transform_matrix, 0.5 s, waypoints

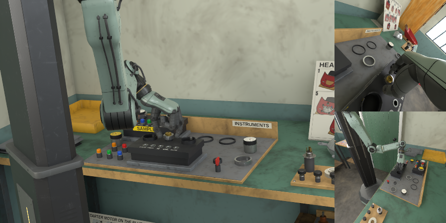R 429 339 103, 0 0 -100, 72 -70 0, 25, tips 19 25 148, 20 85 150, 8 53 81, -13 51 72. Base. Camera -476 -1279 747, 47 83 -29, 85 -51 -9
matrix: 0.696 0.718 0.001 0.429 0.718 -0.696 -0.003 0.339 -0.001 0.003 -1.000 0.103; gripper: 0.025; thumb: 0.019 0.025 0.148; index: 0.020 0.085 0.150; middle: 0.008 0.053 0.081; ring: -0.013 0.051 0.072
base: 0.000 0.000 0.000

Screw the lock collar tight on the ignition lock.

matrix: 0.019 1.000 -0.001 0.429 1.000 -0.019 0.001 0.339 0.001 -0.001 -1.000 0.104; thumb: 0.019 0.025 0.149; index: 0.020 0.086 0.150; middle: 0.008 0.052 0.089; ring: -0.013 0.048 0.079
